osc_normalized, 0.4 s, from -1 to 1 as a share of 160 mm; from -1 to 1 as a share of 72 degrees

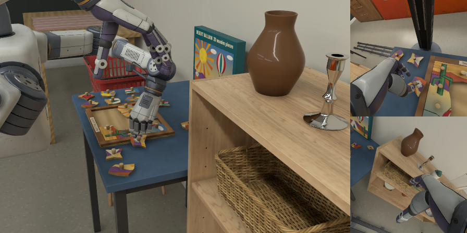R 278 -332 419, 0 0 -100, 100 0 0, 96, tips 15 -12 123, 21 106 124, 4 106 125, -13 107 122, -28 104 102. L 409 108 63, -1 29 -96, 71 67 20, 14, tips 15 -26 125, 15 -67 126, 6 -44 75, -10 -40 66, -21 -39 60. Camera 108 -967 624, 34 84 -42, 93 -37 0

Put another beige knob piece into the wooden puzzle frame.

[0.000, 0.000, 0.000, 0.000, 0.000, 0.000, -1.00, 0.000, 0.000, 0.000, 0.000, 0.000, 0.000, 0.000, 0.000, 0.000, 0.000, 0.000, 0.000, 0.000, 0.000, 0.000, 0.021, 0.051, -0.119, 0.014, -0.003, 0.000, 0.93, 0.001, -0.048, 0.000, 0.005, 0.053, 0.001, 0.000, 0.000, 0.000, 0.000, 0.000, 0.000, 0.000, 0.000, 0.000]
